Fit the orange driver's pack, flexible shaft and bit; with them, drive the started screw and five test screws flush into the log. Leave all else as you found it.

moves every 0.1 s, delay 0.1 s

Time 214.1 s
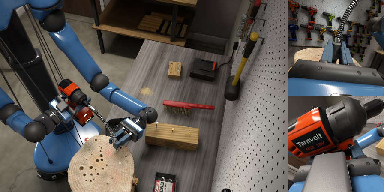C553 R439700405565500576571536439062e348740405 L468726361437472427424500565020e443744454

R501502500 L501509501
R502502499 L501509501
R502502499 L501509501
L501509501
R501502499 L501509501
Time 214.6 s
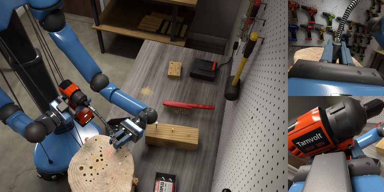C553 R439701405565500576571536439062e347740406 L468727361437472427424500565020e443744454

R501502500 L501510501
R501502500
R502501499 L501509501
R502502499
R501502499501499501510
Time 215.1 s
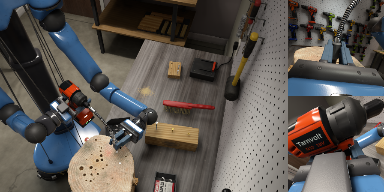C553 R439702405566500576571535439062e347741406 L468728361437472427424500565020e443744454

R501502499501499501505
hold
R502501500
hold
hold
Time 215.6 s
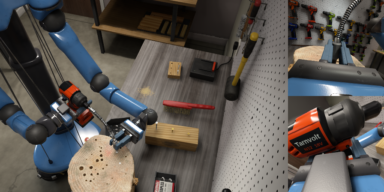C553 R439703405565499576571535439067e347741406 L468729360437472427424500565020e443744454

hold
hold
hold
R501499500500500502492
L501505502
hold
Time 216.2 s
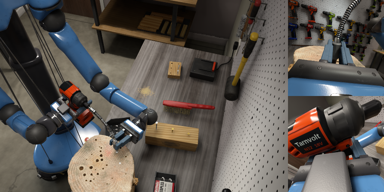C553 R439703405565500576571535439067e347741406 L468729360437472427424500566020e443744454

hold
R501499499
hold
R501498499501500501495
R501498500
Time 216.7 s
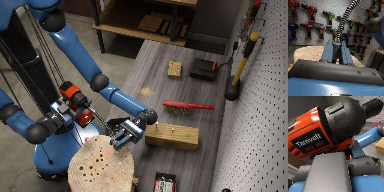C553 R439703405565500576571536439063e347741406 L468729360437472427424500565020e443744454

hold
hold
L501505502
hold
hold
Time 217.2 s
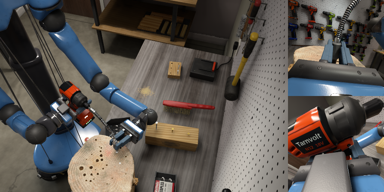C553 R439703405565499576571536439063e347741406 L468729361437472427424500565020e443744454

L501505502
hold
R501498500
L501505502
hold
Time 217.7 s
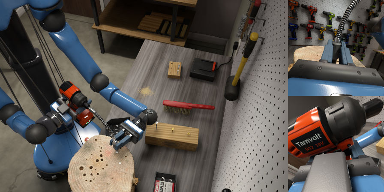C553 R439703405565499576571536439063e347741406 L468729361437472427424500565020e443744454

L501506502
hold
R501498500500500501510
R501498500500500501504 L501506502502500499500
hold
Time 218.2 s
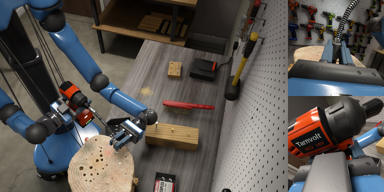C553 R439703405565499576571537439063e347741406 L468729361437472427424500565020e443744454

hold
hold
R502499499
hold
R502499500500500501500
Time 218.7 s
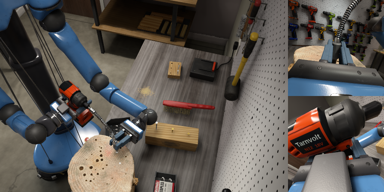C553 R439703405565499576571536439067e347741406 L468729361437472427424500565020e443744454

R501499500
hold
hold
hold
R502499500500500501492
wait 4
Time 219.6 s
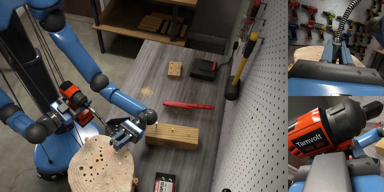C553 R439703405566500576571535439063e347741406 L468729361437472427424500565020e443744454

hold
R501499499501500501495
hold
hold
R501499500
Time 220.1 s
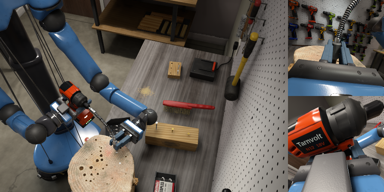C553 R439703405565499576571535439063e347741406 L468729361437472427424500565020e443744454

hold
hold
R502499500500499502510
R502499500500499502504
hold
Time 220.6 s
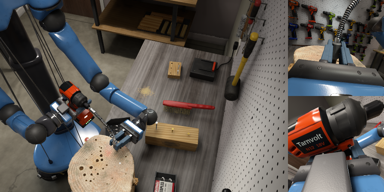C553 R439703405565499576571535439063e347741406 L468729361437472427424500565020e443744454

hold
hold
hold
R501499500501500501500
hold
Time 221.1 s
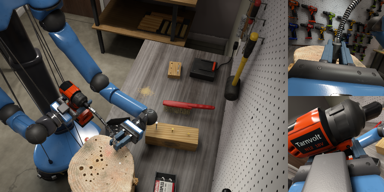C553 R439703405565500576571536439067e347741406 L468729361437472427424500565020e443744454

hold
hold
R501495500500500501497 L501499501
R500491500 L499492502501500499500
R496486503501500502500 L495483504498500496500
R490483507501500503500 L488476507494500492500
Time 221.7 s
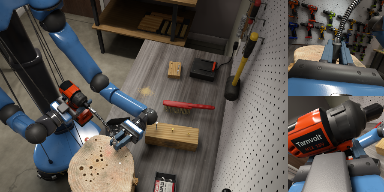C553 R439702405565499576571535439067e347741406 L468729360437474427424500565020e442745454

R480485513502500504497 L481476510490501489500
R473489517503500505500 L478480513488501487500
R470491519504499505500 L478483513487501486500
R471492519505499505500 L478486513487501486500
R473493518505499506500 L480488512487501486500
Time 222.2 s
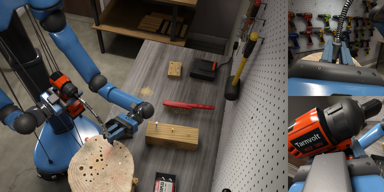C553 R429695412566500576569539440066e343745408 L461720365433475430426524563020e439748456

R473493518505499506500 L480488512486501486500
R472492518504500506500 L480489512486501486500
R471492519504500506500 L479489512487501485500
R471491519504499505500 L479490512487501485500
R472492518504499505500 L480491511487501486517
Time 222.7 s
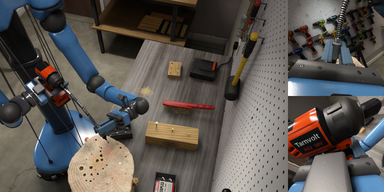C553 R414691422566500575566548442066e336751413 L452716370427479435436555554020e436751458

R476493515 L483493509489501488500
R482494512502500503500 L487494508492501491500
R490495507 L493496505495501495500
R496497504500499501500 L499499503
R499496501 L507501507
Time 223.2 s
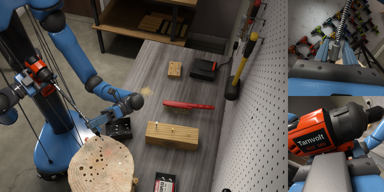C553 R403689429566500575563554445065e332754415 L444713374423482439449574543037e434752459

L514503513
L520505518501499500500
L524507523502498501500
L527510530504494503500
L528514536507490505500
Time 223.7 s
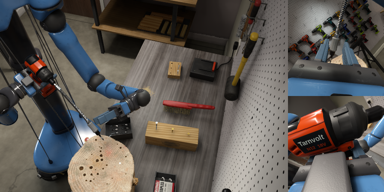C553 R403688428565500576563555445065e332754415 L453716381423482438448573544037e437752462

L528517539508488506500
R499497502498500500500 L527517540508487507500
L527517539508487507500
L526516536508488506500
L516509522505493504500
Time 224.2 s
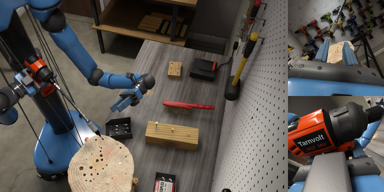C553 R403688429565501576563554445065e332754415 L469725402441485420431560540037e433758477

L504502508
hold
hold
L499499500
hold
